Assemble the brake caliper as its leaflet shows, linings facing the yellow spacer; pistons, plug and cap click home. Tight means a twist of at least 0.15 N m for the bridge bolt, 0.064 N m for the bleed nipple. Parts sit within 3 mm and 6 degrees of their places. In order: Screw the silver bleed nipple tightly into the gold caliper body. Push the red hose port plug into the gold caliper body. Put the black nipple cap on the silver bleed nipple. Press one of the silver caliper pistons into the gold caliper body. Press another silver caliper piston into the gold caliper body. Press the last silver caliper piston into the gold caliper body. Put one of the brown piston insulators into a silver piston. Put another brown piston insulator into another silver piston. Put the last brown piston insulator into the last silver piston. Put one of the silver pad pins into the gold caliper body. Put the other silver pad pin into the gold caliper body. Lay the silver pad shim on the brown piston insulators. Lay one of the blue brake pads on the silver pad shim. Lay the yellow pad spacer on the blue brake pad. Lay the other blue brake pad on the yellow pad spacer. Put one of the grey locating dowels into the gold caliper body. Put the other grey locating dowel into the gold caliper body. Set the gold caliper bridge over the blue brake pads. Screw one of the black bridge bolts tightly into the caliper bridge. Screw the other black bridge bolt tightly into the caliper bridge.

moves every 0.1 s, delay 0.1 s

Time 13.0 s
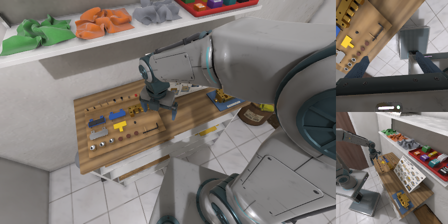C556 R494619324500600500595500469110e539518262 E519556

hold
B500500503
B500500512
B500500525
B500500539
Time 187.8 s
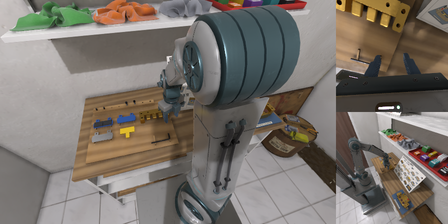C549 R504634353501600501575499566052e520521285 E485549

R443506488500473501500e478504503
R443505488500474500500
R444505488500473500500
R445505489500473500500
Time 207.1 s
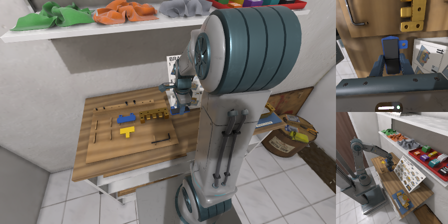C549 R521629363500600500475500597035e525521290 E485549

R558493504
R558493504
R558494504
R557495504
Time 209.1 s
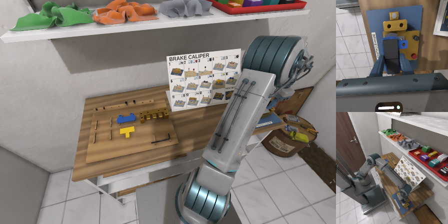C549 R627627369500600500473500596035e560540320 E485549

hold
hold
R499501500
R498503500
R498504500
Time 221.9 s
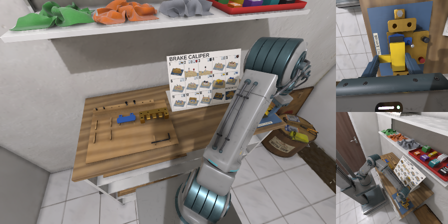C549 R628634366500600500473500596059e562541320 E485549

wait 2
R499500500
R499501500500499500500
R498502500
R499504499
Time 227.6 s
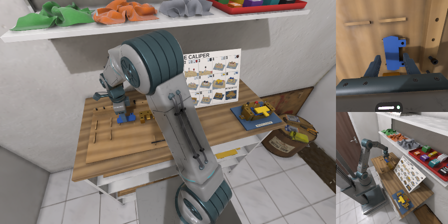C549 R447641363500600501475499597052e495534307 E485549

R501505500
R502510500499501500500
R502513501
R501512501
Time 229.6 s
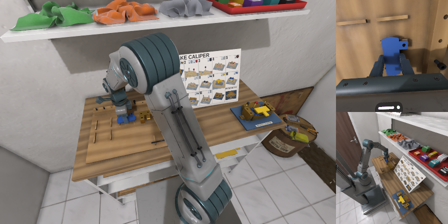C549 R447647363500600500476500597035e493536309 E485549

R514478501
R528472501
R541472502
R550475502
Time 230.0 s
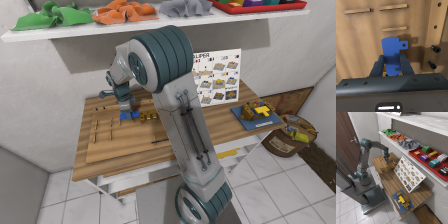C549 R455638363500600500476499597035e499532306 E485549

R554480502
R555484502
R556487502500499500500
R557489502
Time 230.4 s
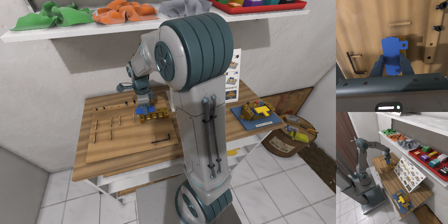C549 R477630364500600500476500597035e511526299 E485549

R557490502
R556491503500500499500
R557493503
R557494502
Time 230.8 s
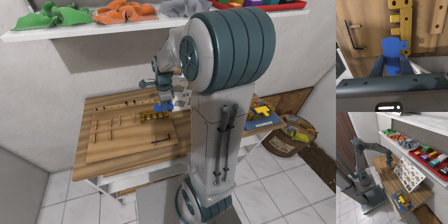C549 R501626365500600500475499597035e520522293 E485549

R557494502
R557495502
R557496503
R557497503500499500500
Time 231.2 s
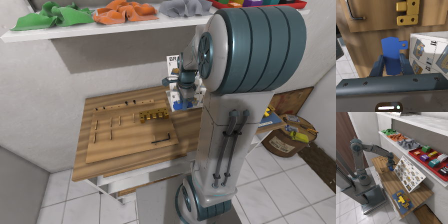C549 R524624366500600500475500597035e526521290 E485549

R557498503
R557498502
R558498502500500499500
R558498502
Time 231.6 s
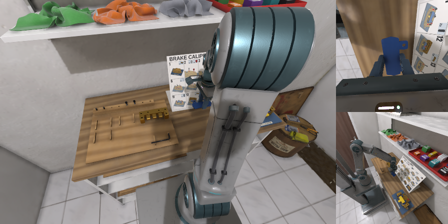C549 R548623366499600500474500597035e530522291 E485549

R557499503e508505517
R557499503
R557500502
R558500502500499499500
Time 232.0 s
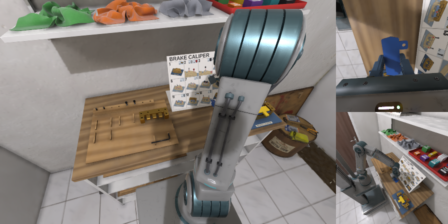C549 R572623367500600500474500597035e534524298 E485549

R557501502
R557501503
R557502502500500500500
R557503502
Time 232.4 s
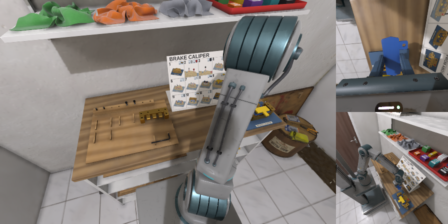C549 R596624368500600500473500596035e542528307 E485549

R557504502
R553505502
R547506502e525518519
R535507502
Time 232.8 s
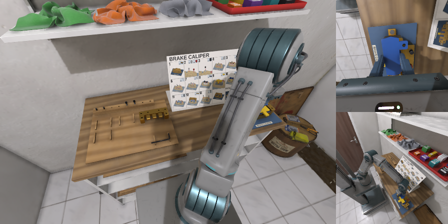C549 R618626369500600499473501596035e553535316 E485549

R523507501
R512505500
hold
hold
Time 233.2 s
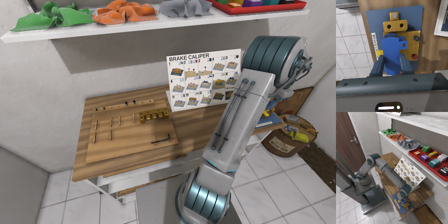C549 R627628369500600500473500596035e560540320 E485549

hold
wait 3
R499501500
R499503500
R500505501
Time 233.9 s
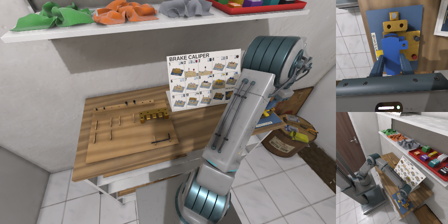C549 R627628369500600500473500596035e560540320 E485549

R500505501
R500505500
R500505499
R500506499
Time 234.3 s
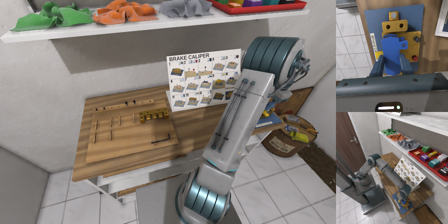C549 R626631369500600500473500596035e560541321 E485549

R500506500
R500506500
R500505500
R500504500
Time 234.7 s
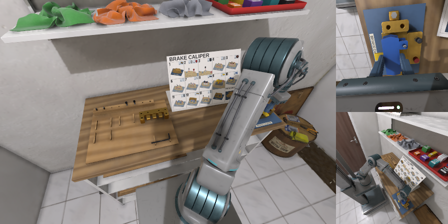C549 R627633369500600500473500596035e561541322 E485549

R500502500
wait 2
R500501500
R500500500500500500510
hold
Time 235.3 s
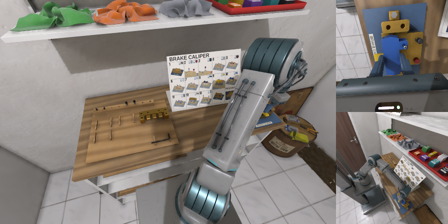C549 R627634369500600500473500596035e561541322 E485549

hold
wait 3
R500494500
R498488500
R487482500
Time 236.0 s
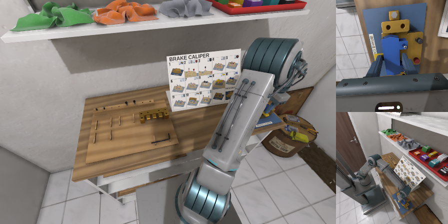C549 R627634369500600500473500596045e561541322 E485549

R474480501500499500479
R458483501500495500500
R448489501500490500500
R443495501499488500500
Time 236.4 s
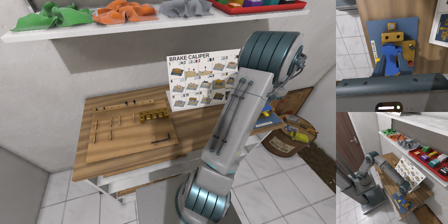C549 R617626370500600500471500596024e554536317 E485549

R442497502499487500500
R442499502500487501500e474487483
R442500502500487501500
R442501501500488501500
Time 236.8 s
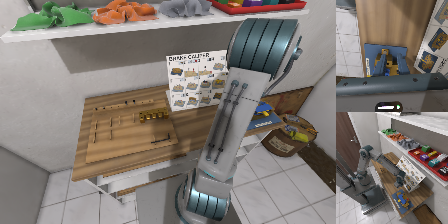C549 R593625370500600500454500589024e543529309 E485549

R443501502500488500500
R443501501500487500500
R442502502500487500500
R442503501500487500500
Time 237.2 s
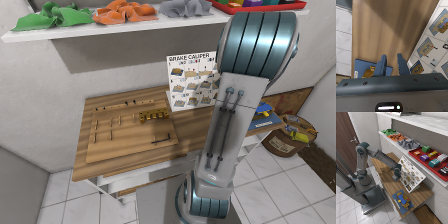C549 R570625371500600500439500579024e535525302 E485549

R443503501500487501500
R443502502500488501500
R443502502500488500500
R442503502500487500500
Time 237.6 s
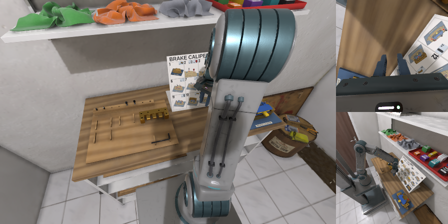C549 R546626372500600500425500566024e530523298 E485549

R442504501500487500500
R442504501500487501500
R442503501500488501500
R443503502500488501500
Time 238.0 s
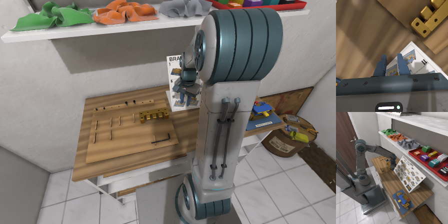C549 R522628373500600500414500551024e525523298 E485549

R443503502500487500500
R443503502500487500500
R442503501500487500500
R442503501500488501500
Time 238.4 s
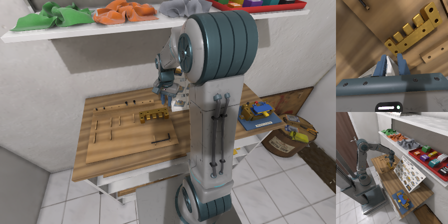C549 R495629374501600500406501533024e518526303 E485549

R442503501500488501500e477509512
R443503502500487500500
R443503502500487500500
R443503502500488500500
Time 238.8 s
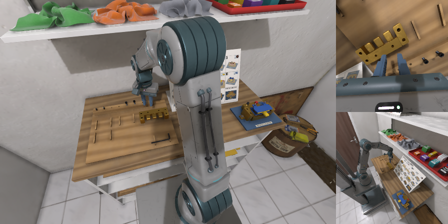C549 R474630374501600500402501518024e510529307 E485549

R443504501500487501500
R442504501501487501500
R443503502501487500500
R443503501500488500500
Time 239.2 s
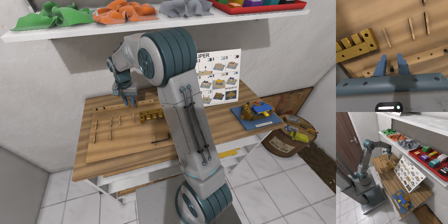C549 R450632375500600500400501499024e500535313 E485549

R443504501500488501500
R443504501500488501500
R444504502500489500500
R447505502500493500500e464532509
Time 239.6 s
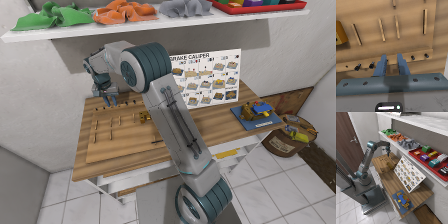C549 R424633376501600500402501480024e484549321 E485549

R453506502
R464505501
R475506501
R487504500
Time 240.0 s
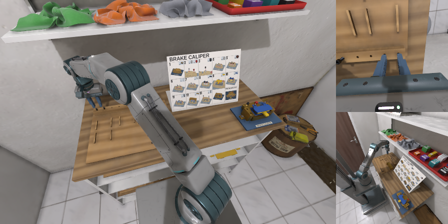C549 R407635376501600500403501475024e474558323 E485549

hold
R500499500
hold
hold
